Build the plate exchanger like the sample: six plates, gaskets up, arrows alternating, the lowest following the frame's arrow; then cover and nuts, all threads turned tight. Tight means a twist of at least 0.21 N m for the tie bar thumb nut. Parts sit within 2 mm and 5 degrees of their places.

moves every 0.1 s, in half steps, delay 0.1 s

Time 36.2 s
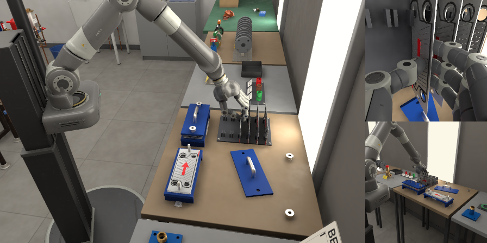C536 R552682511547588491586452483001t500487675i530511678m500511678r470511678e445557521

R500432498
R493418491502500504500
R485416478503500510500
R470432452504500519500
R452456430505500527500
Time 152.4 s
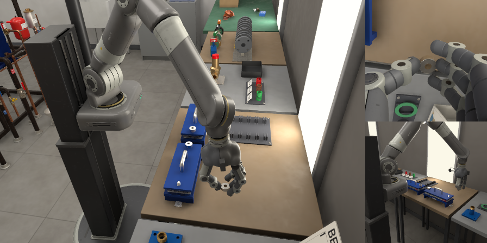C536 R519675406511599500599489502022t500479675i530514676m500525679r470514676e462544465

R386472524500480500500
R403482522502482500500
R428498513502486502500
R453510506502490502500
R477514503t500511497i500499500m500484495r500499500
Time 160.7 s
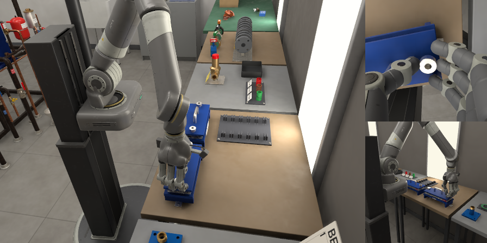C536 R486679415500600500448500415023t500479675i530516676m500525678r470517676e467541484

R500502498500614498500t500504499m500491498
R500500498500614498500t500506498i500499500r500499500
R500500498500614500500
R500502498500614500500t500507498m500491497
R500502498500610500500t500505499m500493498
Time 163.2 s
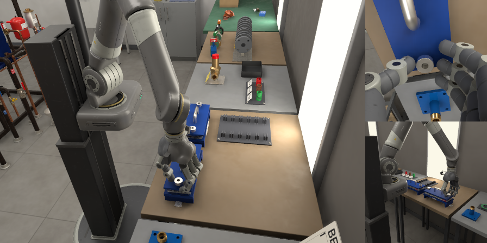C536 R486679415500600499594500467032t500471676i530527678m500527678r470527678e453536473

R498500500500420500500i500496500m500495500r500496500
R496502500500466500500t500504499i500499500m500499500r500499500
R496504500500494500500t500510496i500497499m500495498r500497499
Rt500515494i500494498m500491497r500494498
Rt500511496i500496499m500492497r500496498
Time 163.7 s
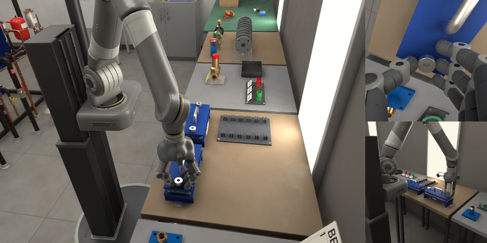C536 R486679415500600499597500524024t500476676i530522678m500524679r470521678e449536470

Rt500506499i500499500m500492498r500499500
Rt500503500i500502501m500493498r500502501
R500500502500530500500t500503499
R500502502500574500500t500503499
R500502502500602500500i500502500e526506519
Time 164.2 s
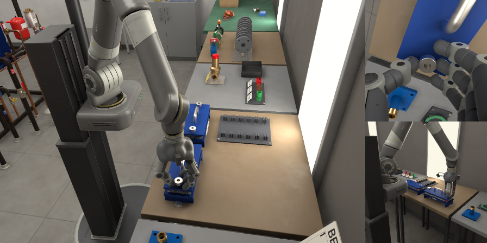C536 R485679415500600499600500506024t500477676i530520677m500524678r470519677e451536471

R502500502500610500500i500501500
R502500502500610498500t500504499
R502502502500608498500t500506498i500499500m500492498r500499500
R502502502500610500500t500508497i500498499m500491497r500498499
R502502502500612500500
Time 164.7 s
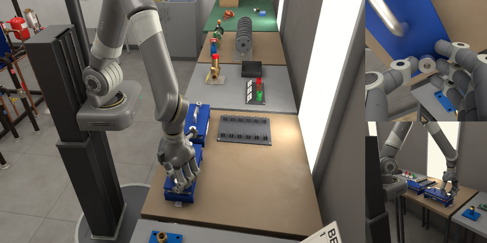C536 R485679415500600499563500423024t500477676i530521677m500524678r470519677e456537476

R502500500500614500500i500498500e537512527
R502500500500614500500t500508498i500498500m500490498r500498500
R504502498500614500500t500509497m500489497
R502502498500614500500
R502502498498614500500t500507498m500491498
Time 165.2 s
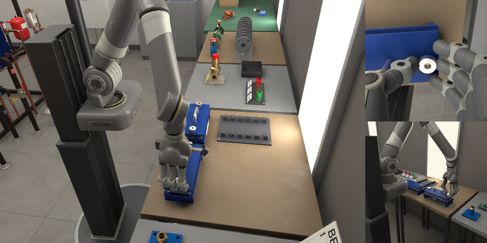C536 R486679415500600500459500409023t500478675i530518677m500524678r470516677e466541483

R502500498498614500500t500506498m500492498r500501500
R500500496500614498500t500505499i500501500
R500502496500614498500t500504499m500492498r500502500e556542537
R500502496500614500500t500503499i500502500m500493498
R500502498500614500500
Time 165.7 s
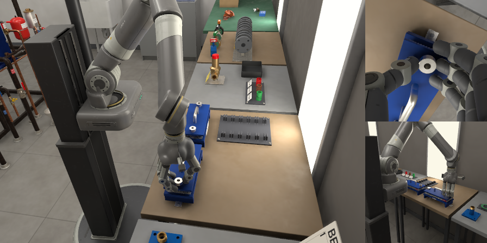C536 R486679415500600500400500496024t500478676i530518677m500524678r470517677e479549493

R498502498500596500500t500502499m500496499
R496500500500550500500t500501500i500499500m500499500
R496498502500496500500t500499500i500501500m500501500r500501500
R494498501500438500500t500498500i500502500m500502500r500502500
R496498500500398502500t500497500i500504500m500504500r500504500
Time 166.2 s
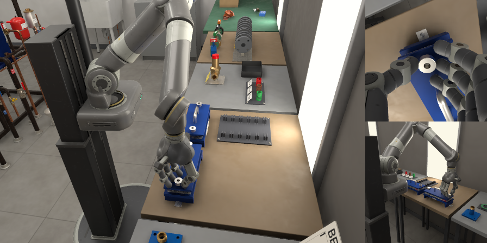C536 R486679415500600499413500549026t500476676i530520677m500525679r470518677e485555497

R498496500500386502500t500497500r500504500
R500496502500384500500t500497499m500501500
R500492500500384500500i500501500r500502500
R500490498500386500500i500502501r500503501
R502492498500386500500t500499500i500503501r500503501
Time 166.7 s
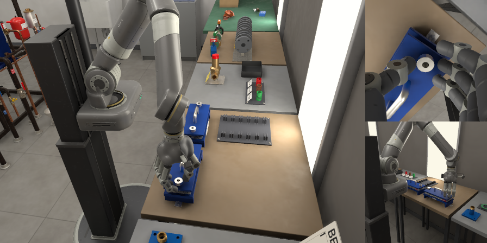C536 R485678415500600499412500453033t500472676i530523677m500528679r470523677e473545489

R502496500500386502500r500503501
R500498500500386502500m500499499
R500500500502386500500i500501500r500502500
R500502500502386500500
R500504500500388500500r500501500
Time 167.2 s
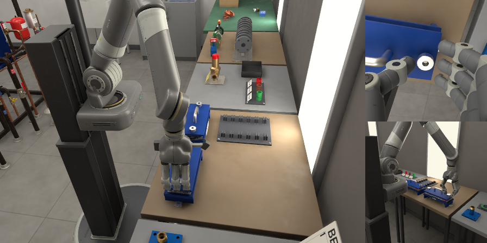C536 R486677415500600499503499400033t500471676i530526678m500527678r470526678e461538481

R502506500500390500500i500501500
R502506500500390500500
R500506500500392500500
R498504502500392502500t500504500i500496500m500496500r500496500
R500502502500392502500
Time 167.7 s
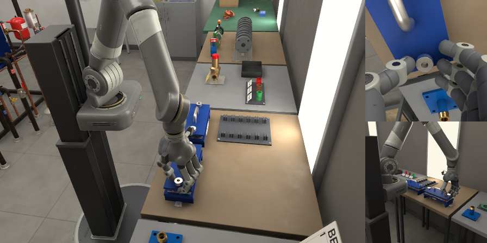C536 R486679415500600499589500455033t500471676i530527678m500527678r470527678e454537474

R500500500500398500500t500504500i500496500m500496500r500496500
R498502498500438500500t500499500i500501500m500501500r500501500
R496504500500488500500t500505498i500499499m500499499r500499499
R498504502500546500500t500514495i500494498m500494498r500494498
R498502502500590500500t500522492i500489497m500488497r500489497
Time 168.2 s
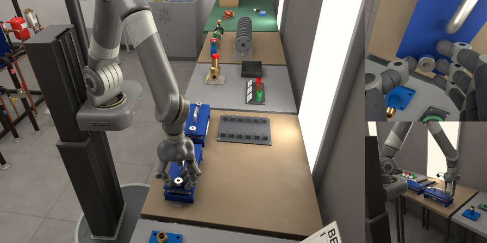C536 R486679415500600499598500521027t500474675i530524677m500524678r470524678e450536470

R500500502500606500500t500520492i500490497m500488496r500490497
R502500502500610498500i500493498m500485496r500492498e527504523
R504500502500610498500t500516494r500496500
R506500501500610500500t500514495i500499501r500499501
R504500498500612500500t500511496i500502501m500488497r500502501
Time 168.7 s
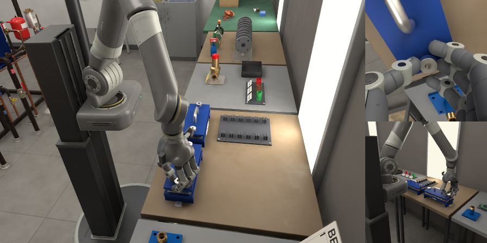C536 R485680415500600500573500432021t500480674i530512674m500525678r470511674e456537475

R504500498500614500500t500509497i500503502m500489498r500503501
R504500498500616500500t500506498i500504501m500491498r500504501
R504500497500616500500t500504499i500504501m500492498r500504501
R504502497500616500500t500503499i500504501m500493498r500504501
R502502498500616500500t500503499m500492498
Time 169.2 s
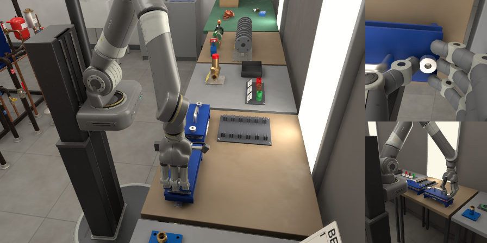C536 R486679415500600500462500408023t500478675i530516676m500524678r470515676e467541484

R502500496498616500500r500502501
R502502496498614500500t500505498e554534539
R502502498500616500500t500507498i500499500m500492498r500499500
R500500496500616500500r500499500
R500502496498614500500m500491498
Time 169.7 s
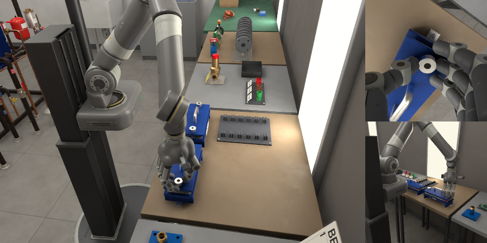C536 R486679415499600500402499483023t500478675i530518677m500524678r470518677e478548492

R498502498498612500500t500506498m500492498
R498500500500580498500t500503499m500496499
R496498502500532498500t500499500i500501500m500501500r500501500
R494498501500472500500t500498500i500502500m500502500r500502500
R496498500500416502500t500498500i500504500m500503500r500504500
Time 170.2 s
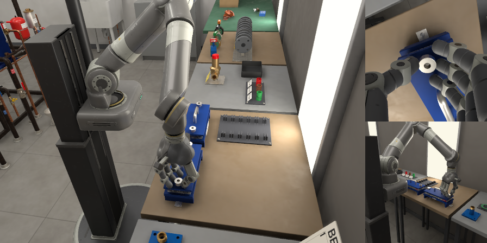C536 R486679415500600500419500559024t500477675i530517677m500524678r470517677e488558499

R496498500500390502500t500497500i500505500m500505500r500505500
R498496500500384500500m500502500
R500492500500384500500t500498499
R500490500500386500500
R502492500500386500500i500502500r500502500
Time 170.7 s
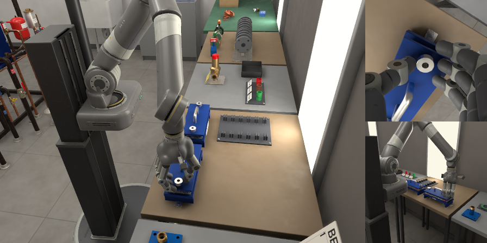C536 R485678415500600499406500466033t500472676i530522677m500528679r470522677e475546490

R502494500500386502500i500503501m500499500r500503501
R500496498500386502500t500499501i500503501r500503501
R500498498502386500500i500503501r500503501
R502500500502386500500
R502502500500386500500
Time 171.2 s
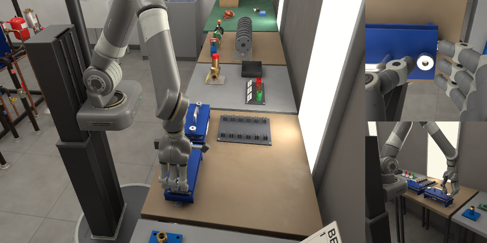C536 R486677414500600499489499401033t500471676i530526678m500527678r470526678e462539481

R502504500500388500500
R500508500500390500500
R500508500500392500500
R500506502500392502500
R500504502500392502500t500505500i500496501m500494500r500495500
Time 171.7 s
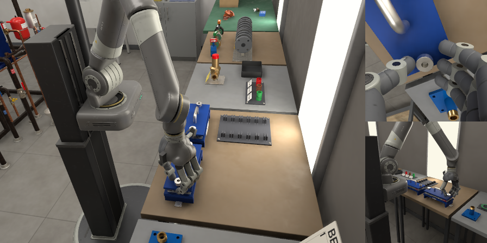C536 R486679414500600499583500444033t500471676i530527678m500527678r470527678e455537474

R500502500500392500500
R498500500500412500500t500505500i500495500m500494500r500495500
R496500500500456500500t500504498i500498499m500498499r500499499
R496502500t500510496i500496498m500495497r500496498
Rt500515494i500494497m500491496r500494497
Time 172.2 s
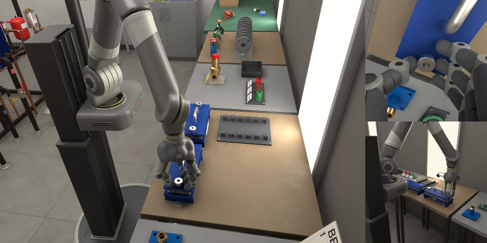C536 R486679414500600499597500524025t500475676i530522678m500523679r470521678e450536470

R498502502t500514494i500494497m500489496r500494498
Rt500515494i500495498m500487496r500495498
Rt500513495
R502500502500522500500t500515495i500497500m500484496r500497500
R502500504500566500500t500514495
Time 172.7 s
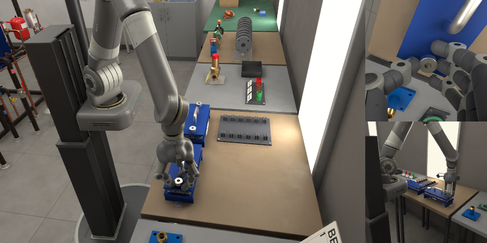C536 R485680414500600499597500523022t500479674i530515675m500525678r470514675e450536470

R502500504500598500500e526504521
R502500504502610500500t500512496m500487496
R503500504500612500500t500509497i500502501m500488497r500502501
R504502502500612500500t500507498i500503501m500489497r500503501
R504502502500612500500t500505498i500504501m500491497r500504501
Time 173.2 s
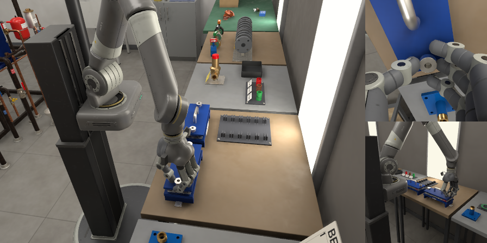C536 R485680415500600499581500442023t500479675i530513675m500525678r470513675e455537475

R504502500500614500500t500504499i500503501m500491498r500503501
R504502500500616500500t500504499
R504500500500616500500t500506498m500490497e541516531
R504502500500616500500
R504502498498616500500m500489497
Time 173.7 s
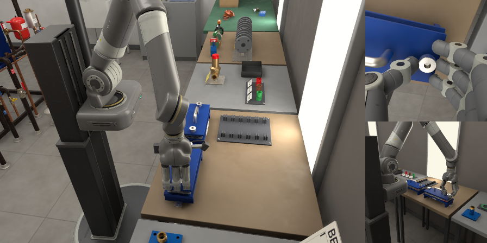C536 R485680415500600500486500401023t500478675i530517676m500524678r470517677e464540481

R504500498498616500500m500491498
R504502497500616498500m500490497
R502502496500616498500
R500502496500616500500m500491497
R500502496500616500500m500490497
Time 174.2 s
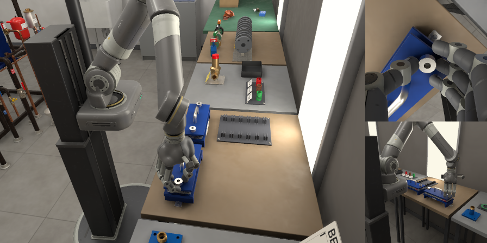C536 R486680415500600500405500469023t500478675i530517676m500524678r470517677e476547490

R500500496498616500500
R498500496498604500500t500505499m500493498
R496498498500562500500t500501500m500498500
R494498499500508500500t500499500i500501500m500501500r500501500
R494498499500448500500t500498500i500503500m500502500r500503500
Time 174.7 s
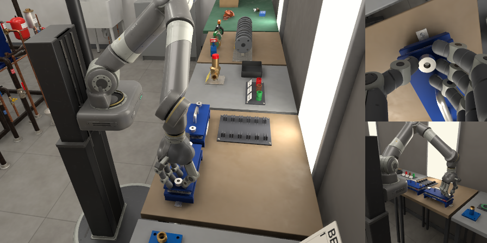C536 R486679415500600499419500558024t500477676i530517676m500524679r470517677e489558499

R496498500500404500500t500497499i500504500m500504499r500504500
R498498500500388500500t500497499i500504500m500503500r500504500
R500496500500386502500
R500492500500384502500
R500490498500384500500i500502500r500503500
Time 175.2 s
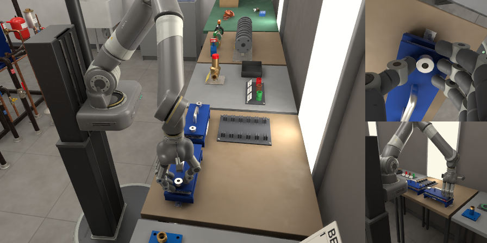C536 R485679415500600499402500479032t500472675i530522676m500528678r470521677e477548491

R500492498500386500500t500499501i500504501m500499500r500504501
R500494500500388500500r500504501
R502496500500386500500i500503501r500503501
R502498500500386502500i500502501
R500502500500386502500
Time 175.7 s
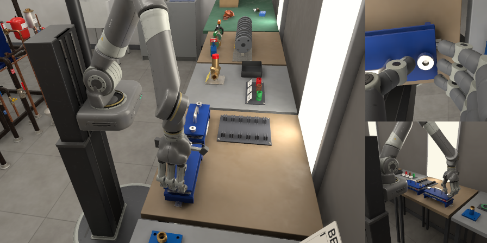C536 R486677415500600499476499403033t500471676i530525677m500527678r470525678e463539482

R500504500502386500500
R500506500502390500500r500501500
R500508500500392500500
R502506500500392500500
R502504500500390502500t500503500i500497500m500496500r500497500
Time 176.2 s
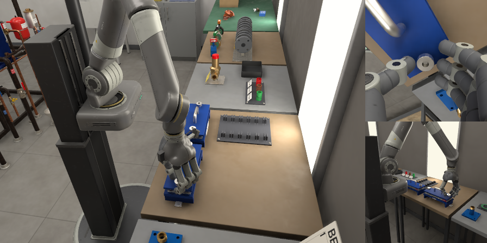C536 R486679415500600499575500434033t500471676i530527678m500527678r470527678e455537475

R500502500500390502500t500505500i500495500m500494500r500496500
R500502502500394500500t500505500i500495500r500496500
R498502500500430500500t500501500i500499500m500499500r500499500
R494502499500478500500t500507497i500498499m500497498r500498499e500502500
R496502502500534500500t500515494i500494497m500492497r500494498
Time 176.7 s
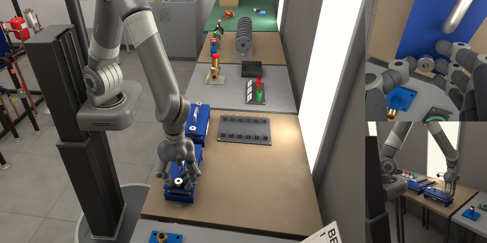C536 R486679415500600499598500522025t500474676i530522678m500523679r470523678e450536470

R498502502500584500500t500520492i500491497m500488496r500491497
R500500502500606498500i500492498m500487496
R502500502500610498500t500515494i500496499
R504500502500612500500i500497500m500484496r500497500
R504500500500614500500t500513495i500499500m500485496r500499500
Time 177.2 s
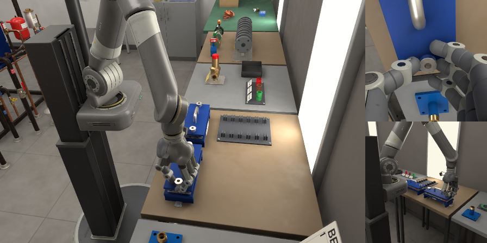C536 R485680415500600499582499443022t500480674i530513675m500524678r470514675e456537475

R504500500500614500500t500511497i500500501m500488497r500500501
R504500500500614500500t500509497i500502501m500489497r500502501e539512527
R504500498500616500500t500507498i500503501m500490497r500503501
R502502498500616500500t500505498i500504501m500491498r500504501
R502502498500614498500t500503499i500504501m500492498r500504501
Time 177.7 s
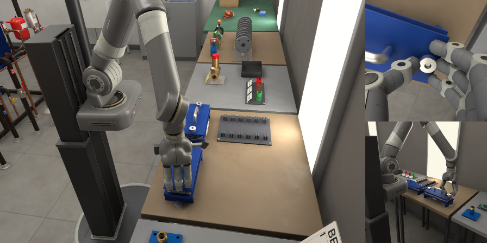C536 R486680415500600499496499400022t500479675i530514676m500524678r470515676e463540481

R502500498500614500500t500502499m500493498
R502502498500614500500m500491498
R502502498500614500500t500505498
R500500498500614498500t500507498i500499500m500491498r500499500e554540539
R500502498500616498500t500508498
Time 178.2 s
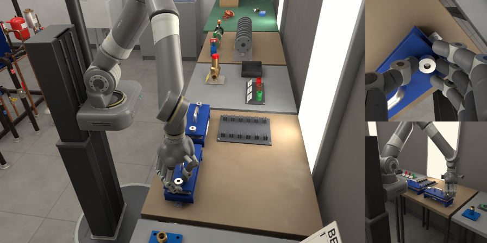C536 R486680415500600499409499459023t500477675i530517677m500523679r470519677e475546490

R500502498500616500500m500490497
R500502498500614500500m500491498r500499500
R498500500500582500500t500503499m500496499
R496498502500536500500t500499500m500499500r500501500
R496498502500476500500t500498500i500502500m500501500r500503500
